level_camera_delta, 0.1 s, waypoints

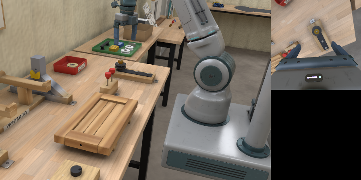R -22 322 1197, 0 100 1, 63 0 77, 110. Base. Camera 514, 3 44 90, 100 -8 0

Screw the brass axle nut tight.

R507481490500487500501 B500500500
